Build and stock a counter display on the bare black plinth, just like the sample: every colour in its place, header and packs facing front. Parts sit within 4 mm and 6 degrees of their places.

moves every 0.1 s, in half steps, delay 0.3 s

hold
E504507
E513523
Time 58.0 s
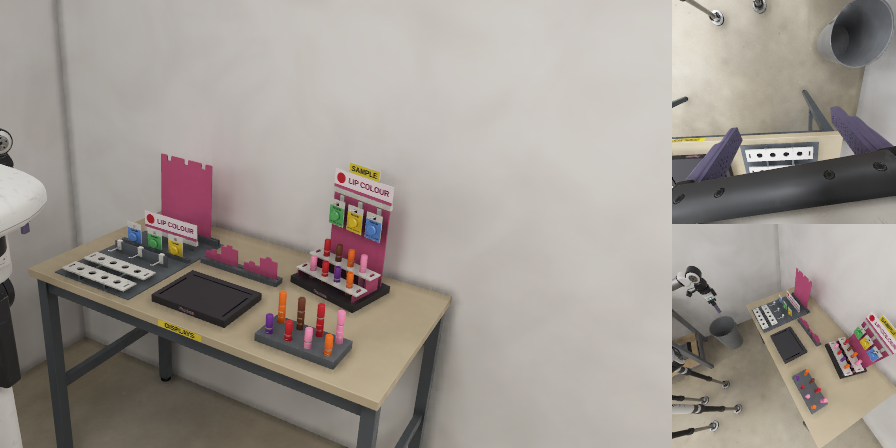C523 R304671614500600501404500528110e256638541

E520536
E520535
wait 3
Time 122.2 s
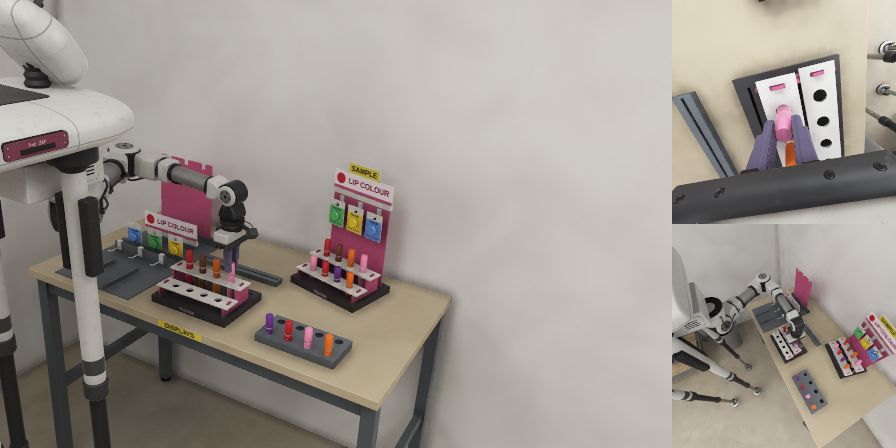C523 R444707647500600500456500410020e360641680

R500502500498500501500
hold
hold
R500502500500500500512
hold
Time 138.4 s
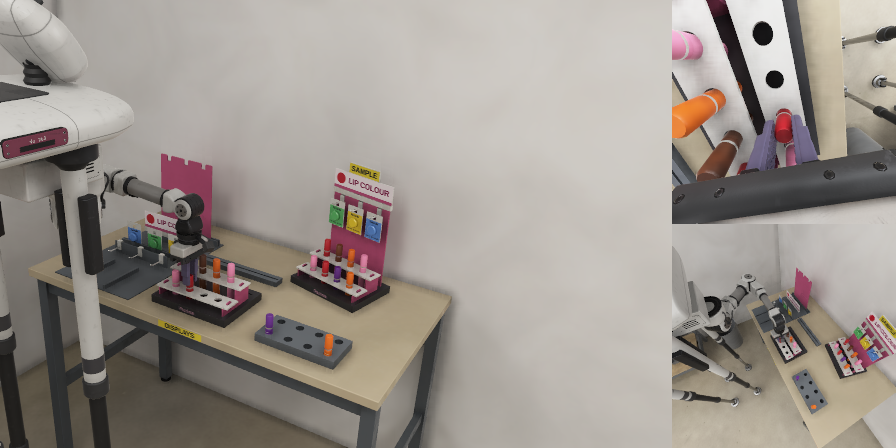C523 R415718644501600500456500410020e329650674

hold
hold
hold
hold
R500486500
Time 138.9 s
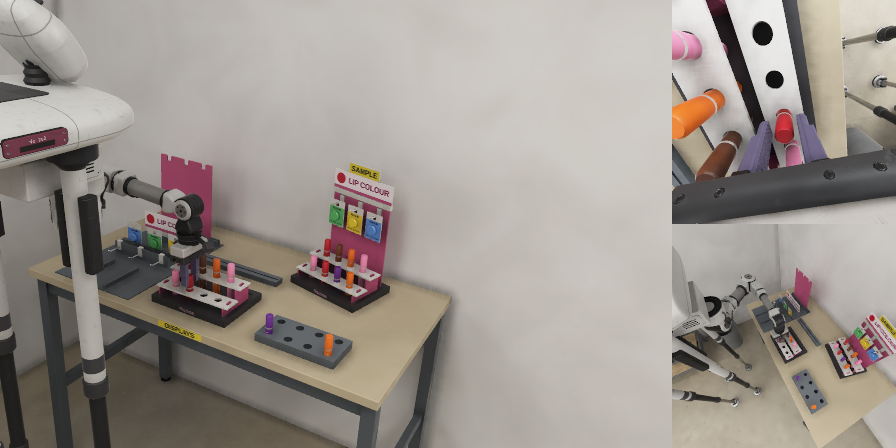C523 R415718644501600500456500410032e329650674

R501460502
R509444496
R522444487
R549456469
R581468451
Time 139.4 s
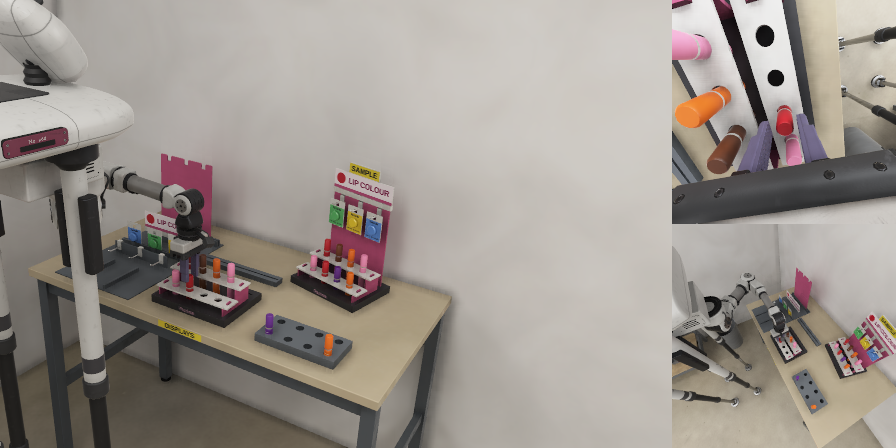C523 R415713645501600500456500410032e329648674

R605480437501500502503e653498525
R615490430
R616496427
R614498428
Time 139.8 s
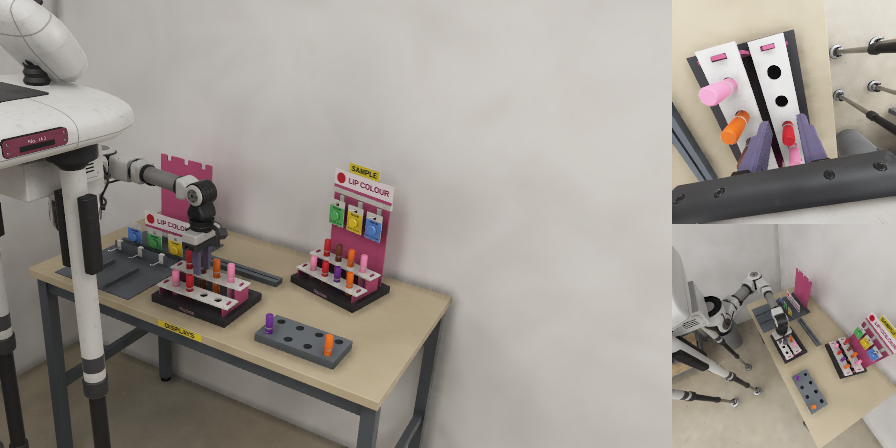C523 R428704637501600500456500410032e343644678

R616502427
R617508429
R610518434e622514453
R599530442501500497500e601524452
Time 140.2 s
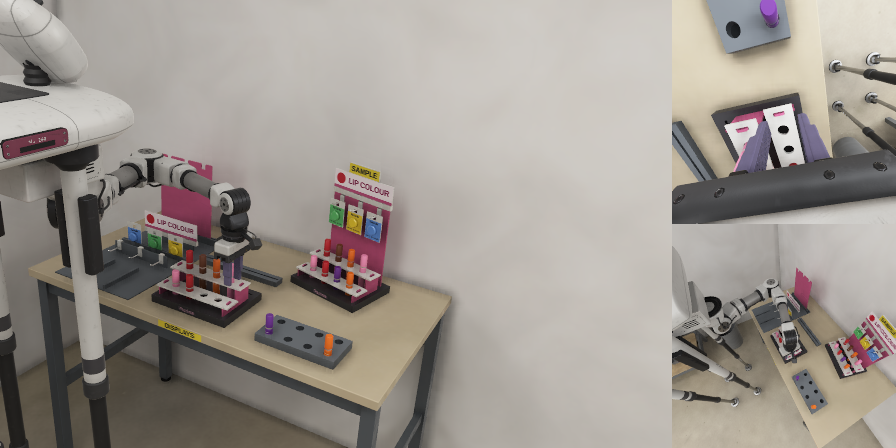C523 R449703624500600500456500410035e377643678

R573542457
R539548479
R513542496
R504522503
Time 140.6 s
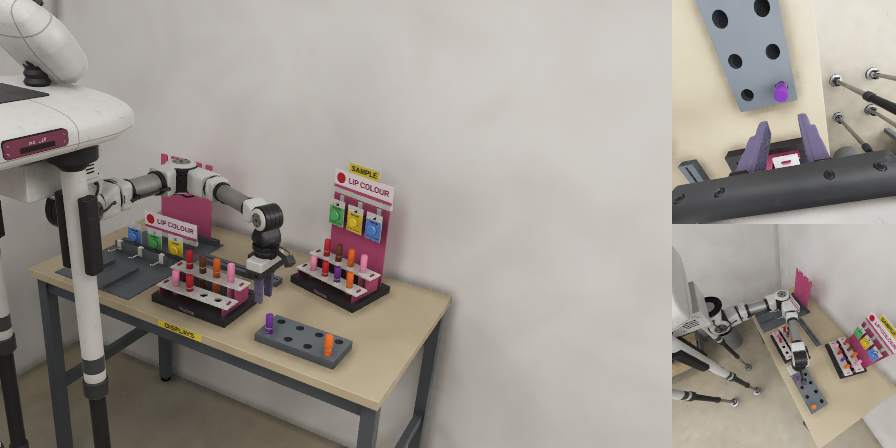C523 R474707608500600500456500410035e403646669

hold
hold
hold
R498520501
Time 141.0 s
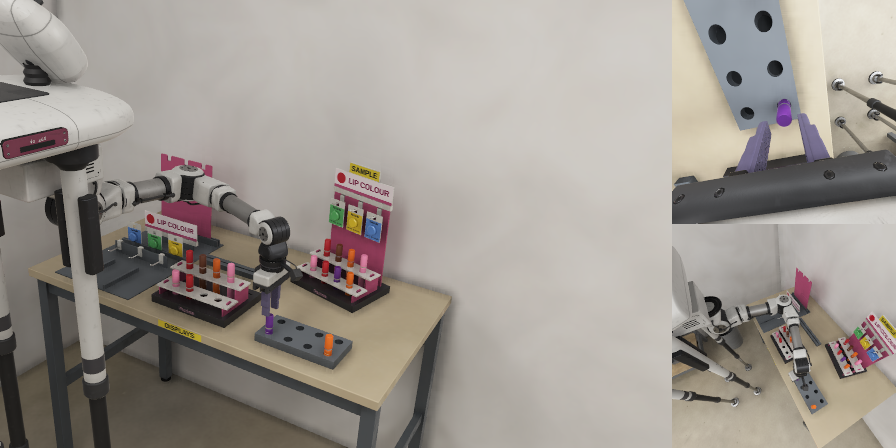C523 R477714607500600500456501410035e408650666

R500540500
R500544500
R500534500500500500465
R500518500
hold
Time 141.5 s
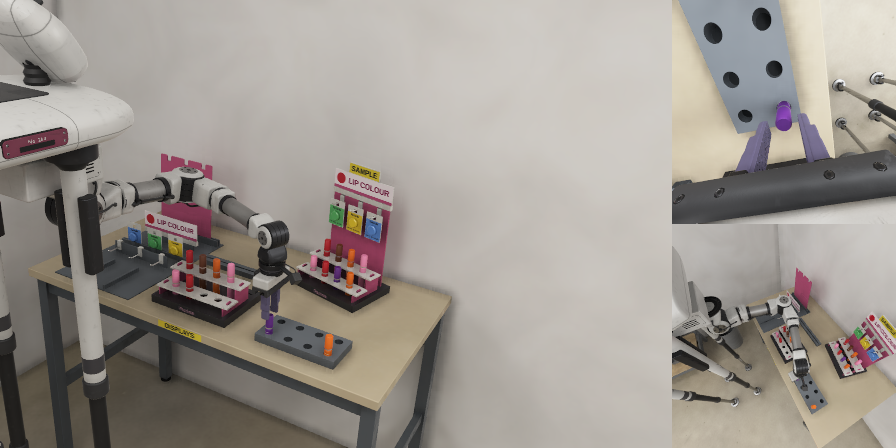C523 R477717607501600500456501410035e408652666

hold
R500500500
hold
R500496500
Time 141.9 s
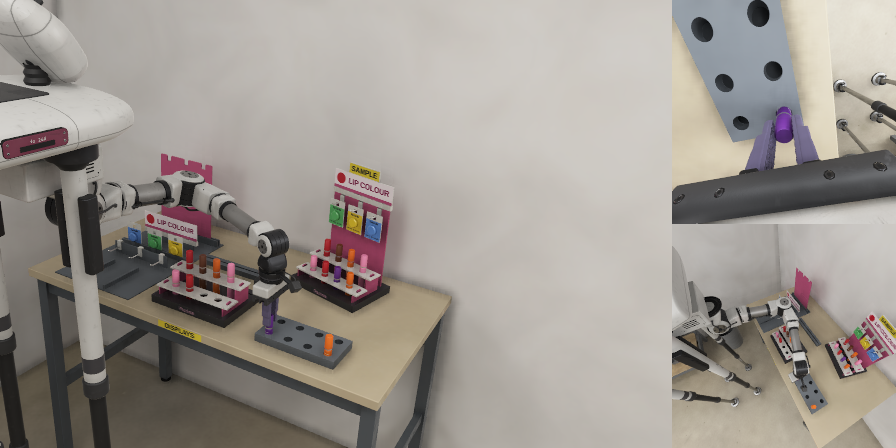C523 R477722607501600500456501410020e408654665

R500478500
R498456501
R490442507
R477440516
R450446534
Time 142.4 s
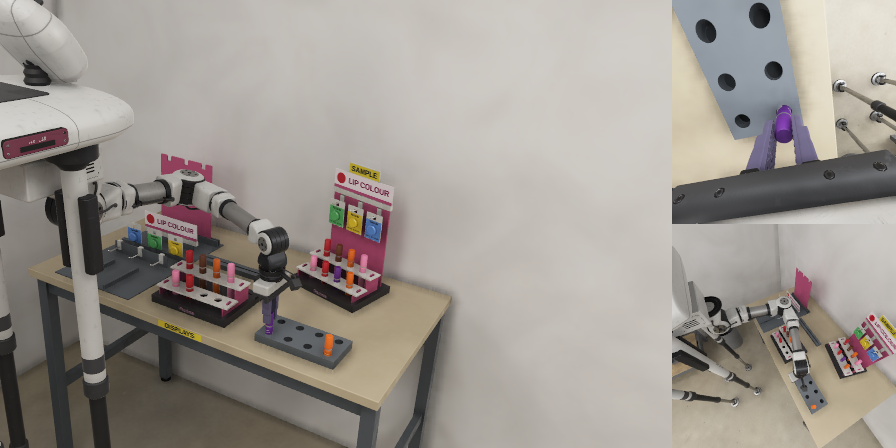C523 R477720607501600500456501410020e408653665

R424452549
R407462560e396484547
R400470565e383490542
R400478568e376494534
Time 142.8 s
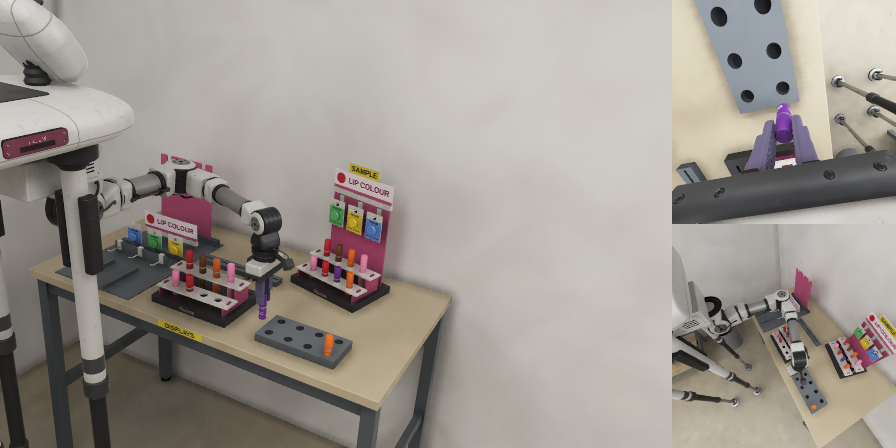C523 R469708612501600500456501410020e403646669

R397480567
R394488566
R400494563
R415510553499500503500
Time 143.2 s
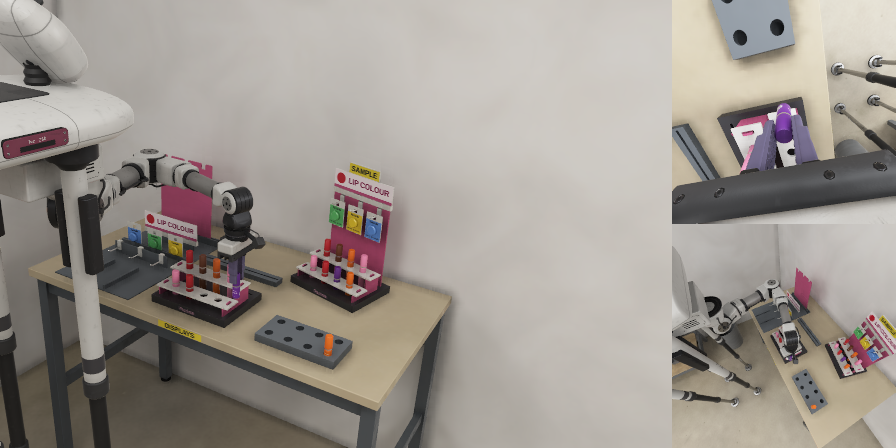C523 R449702625501600500456501410020e379643678

R435524539
R462536523
R485540510
R496528502
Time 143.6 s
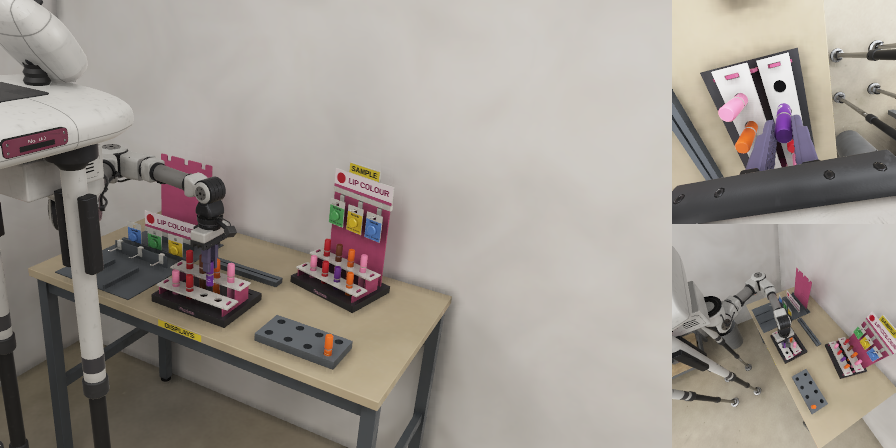C523 R429702637501600500456500410020e351643679

hold
hold
hold
R502506499
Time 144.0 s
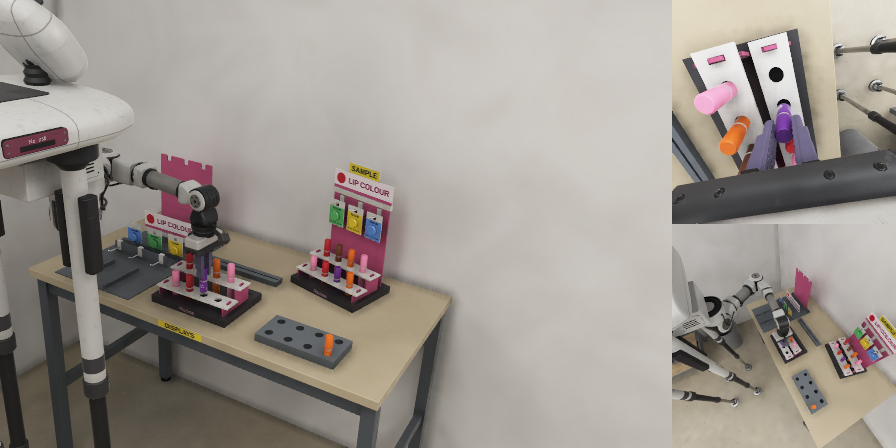C523 R426708639500600500456500410020e345646678

R504512498
R504516498
R502518499
R500526500e497522499
R498532501499500498500
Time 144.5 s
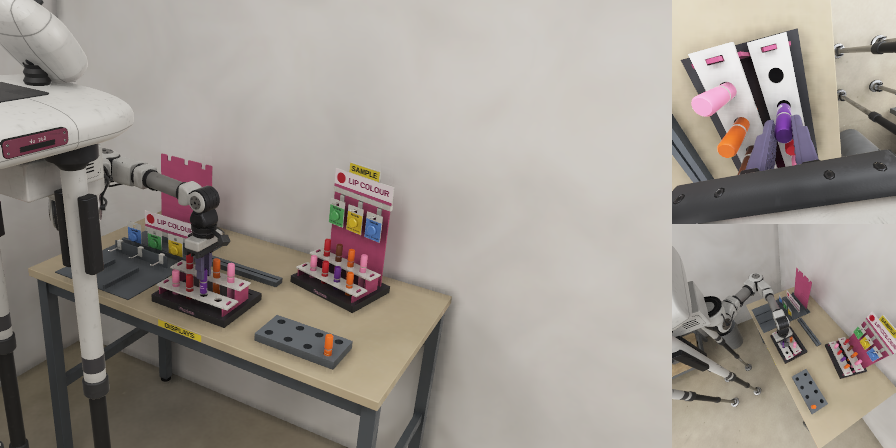C523 R426710639500600500456500410020e345646679

R499530503
R500522500
R500512500
hold
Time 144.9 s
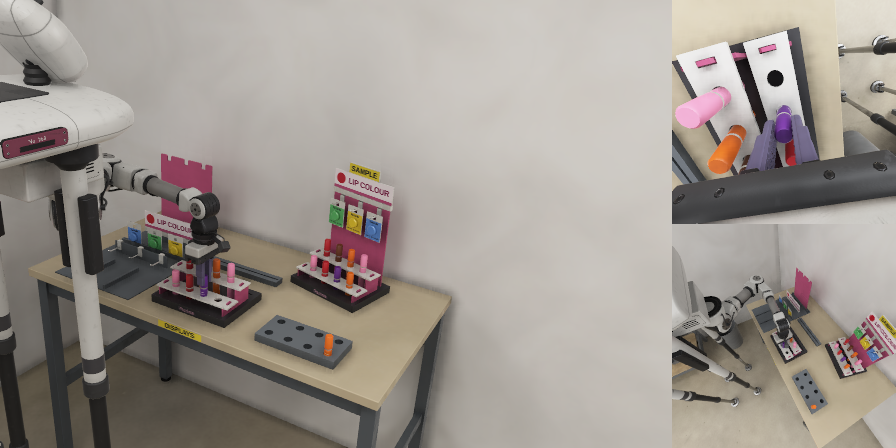C523 R426714639500600500456500410020e345650678

hold
R500500500500500500512
hold
hold
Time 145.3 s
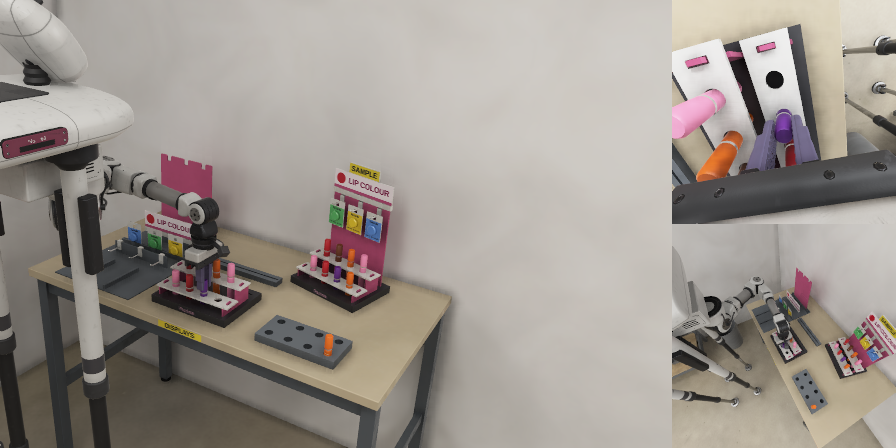C523 R426718639501600500456500410020e344651678

hold
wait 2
R500488500
R500466500
R505450497
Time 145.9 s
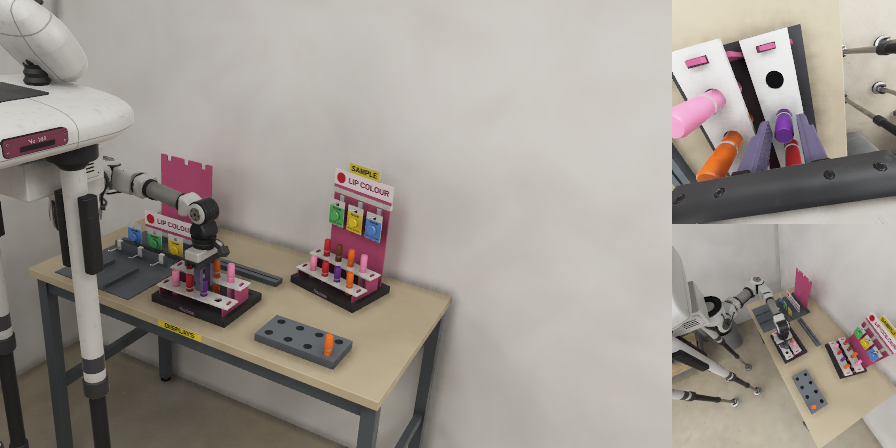C523 R426718639501600500456500410032e344651678

R516446492
R540456478
R570470461
R594482447500500500503
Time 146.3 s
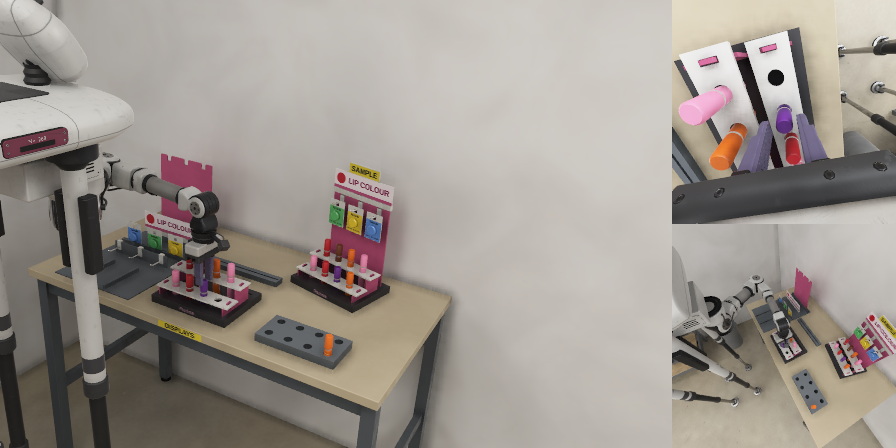C523 R426712639501600500456500410032e345648678

R606488439
R609492437e640500482
R611496436e636504468
R611498436e630504460
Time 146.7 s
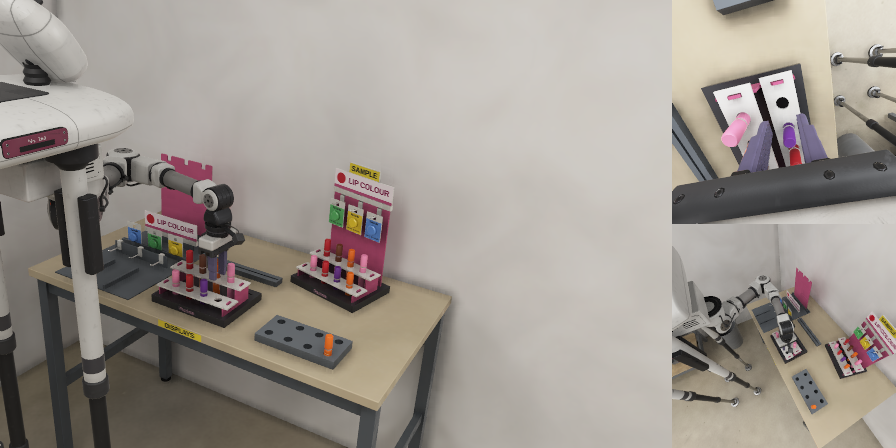C523 R440705631501600500456500410032e363645680

R611500436502500499500e622502453
R608504435e616502445
R611502436e609500437
R612504438
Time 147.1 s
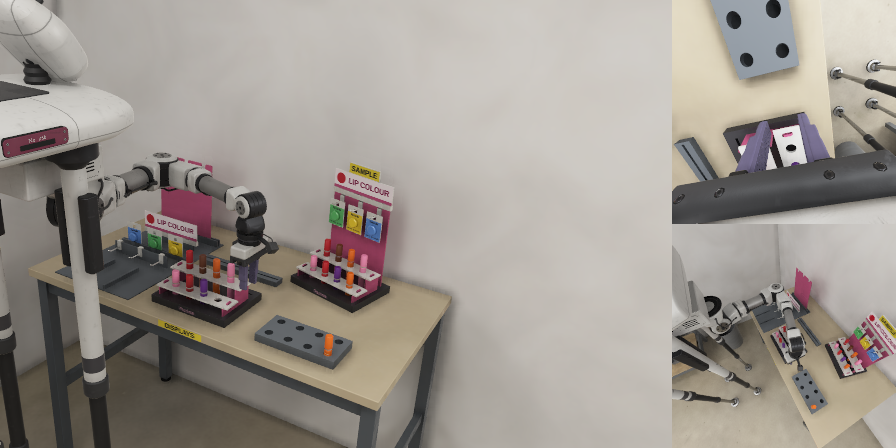C523 R463703618500600500456500410035e392644674

R612504438
R610508439
R610510439
R601516443
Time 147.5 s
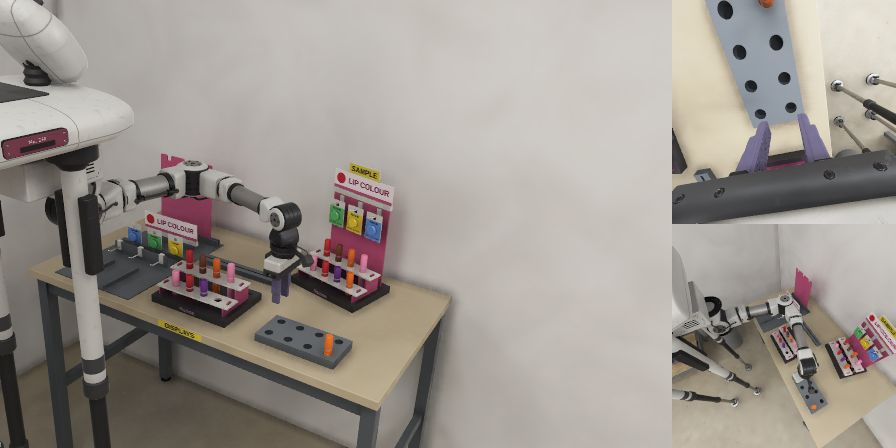C523 R486703604500600500456500410035e415645661

R587526450
R562538467
R533546486
R513538498
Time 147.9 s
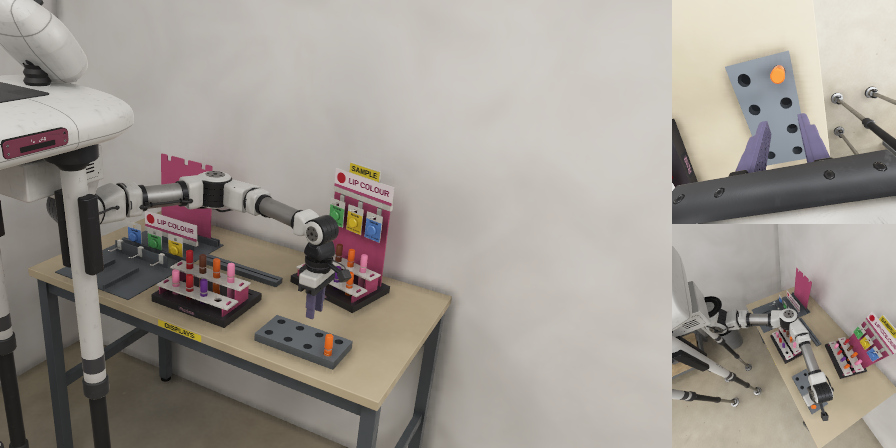C523 R508705591500600500456500410035e434645642

R504520503
hold
hold
hold
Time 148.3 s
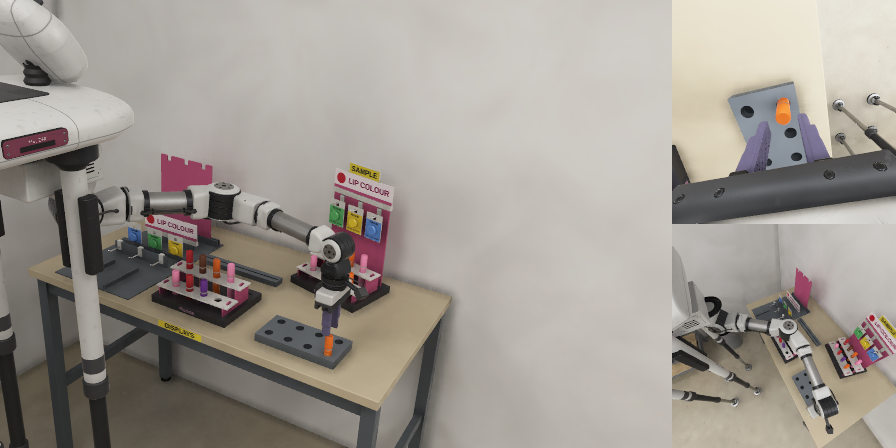C523 R517713587500600500456500410035e439649633

R498520501
R498540501
R500544500
R503534501500500500465
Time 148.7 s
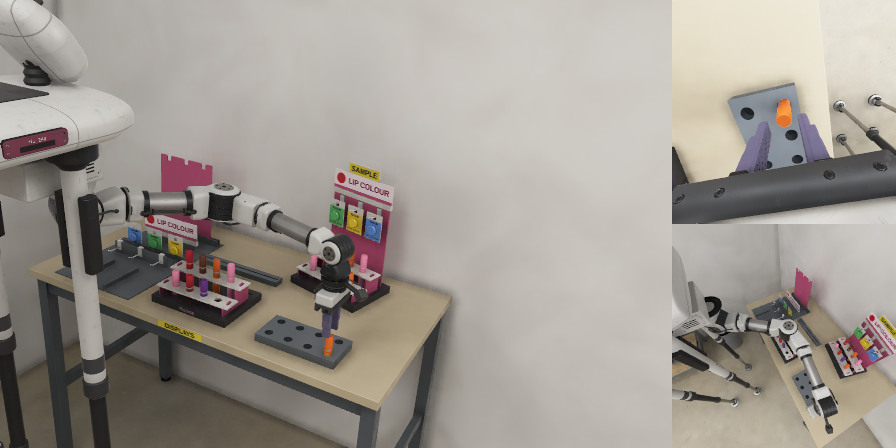C523 R517714587501600500456500410035e439649633

R500520500
hold
hold
hold
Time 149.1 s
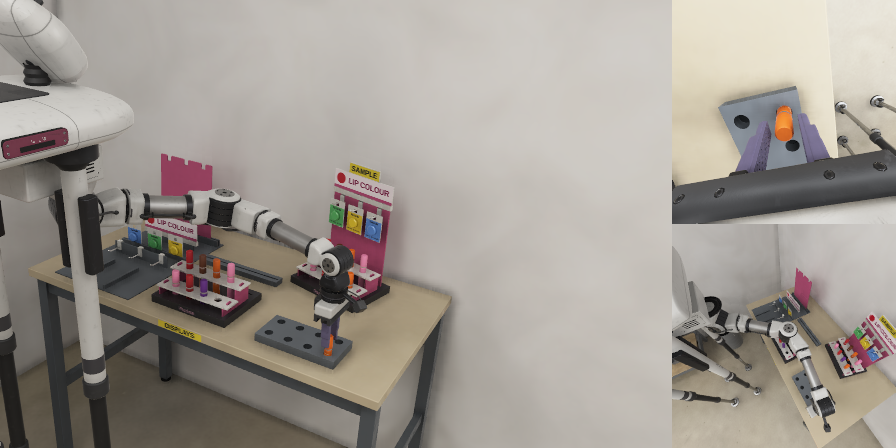C523 R517722587500600500456500410035e439653632

hold
R500494500
R500476500
R498454501
R488444508
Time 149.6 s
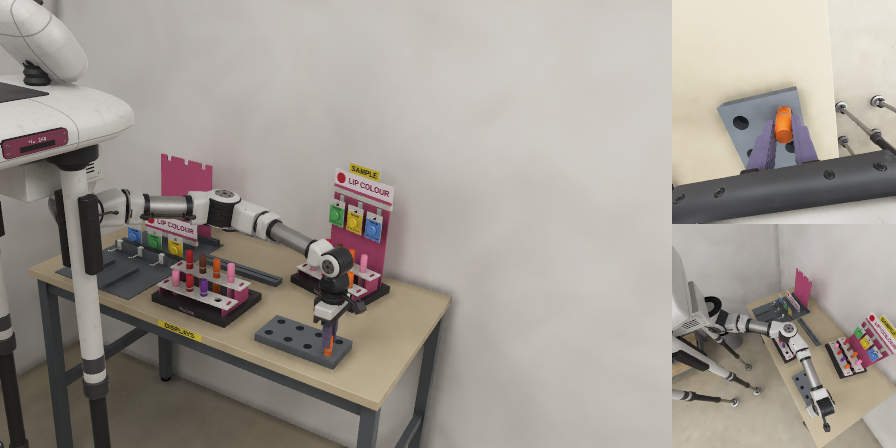C523 R517723587500600500456500410020e439654632

R473444518
R444454535
R414464552e437488589
R397474562e423496596
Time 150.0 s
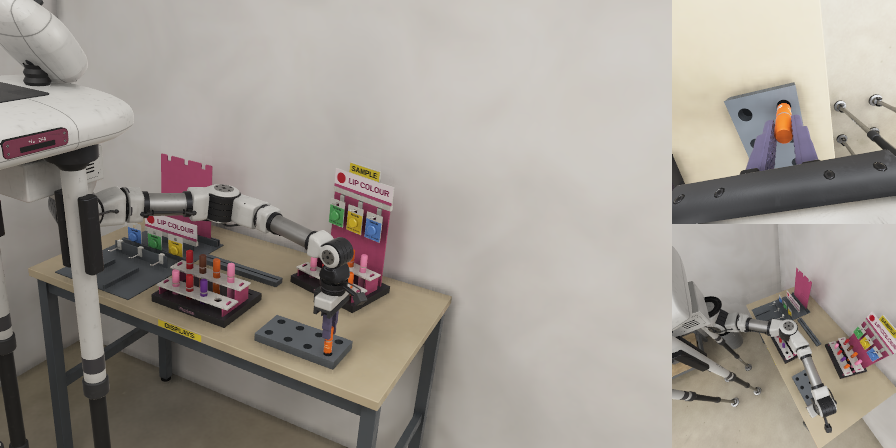C523 R516715587501600500456501410020e439650634

R392478567
R390480566
R387484565
R388484567
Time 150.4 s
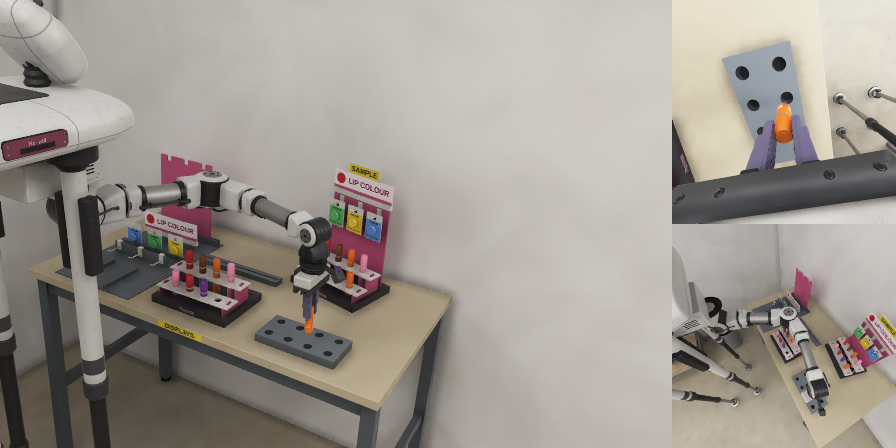C523 R500707597501600500456501410020e427646650

R388486567
R388488567
R387490565e379498549
R387492565e370502540
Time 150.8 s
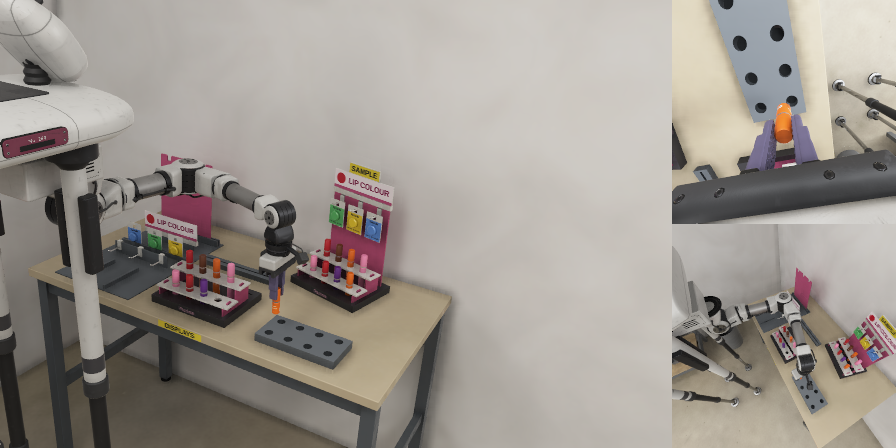C523 R477703610501600500456501410020e406644667

R391498563e369504529
R404508554
R423522543
R455536527
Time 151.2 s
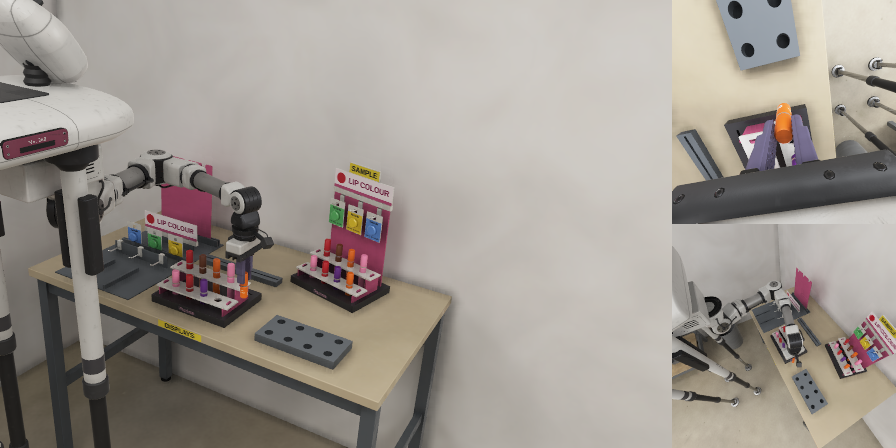C523 R454701624501600501456501410020e381643678

R479542512
R495528503
hold
hold
